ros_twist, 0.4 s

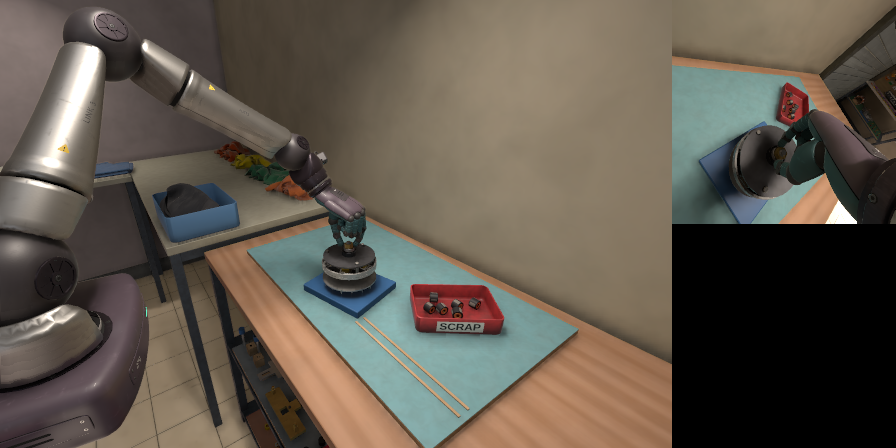R 570 183 144, 1 0 -100, 76 -65 1, 11, tips 11 28 124, 18 63 126, 6 45 63, -10 43 56, -22 42 51. Base. Camera 273 -457 502, 35 84 -41, 92 -40 -3

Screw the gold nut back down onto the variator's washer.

twist: {linear: {x: 0.000, y: 0.000, z: 0.009}, angular: {x: 0.00, y: 0.00, z: 0.00}}
gripper: {position: 0.018}
thumb: {thumb_x: 0.006, thumb_y: -0.001, thumb_z: 0.000}
index: {index_x: -0.005, index_y: 0.008, index_z: -0.002}
middle: {middle_x: 0.000, middle_y: -0.003, middle_z: 0.021}
ring: {ring_x: 0.001, ring_y: -0.003, ring_z: 0.013}
little: {little_x: 0.000, little_y: -0.006, little_z: 0.015}
cmd_vel: {linear: {x: 0.000, y: 0.000}, angular: {z: 0.000}}
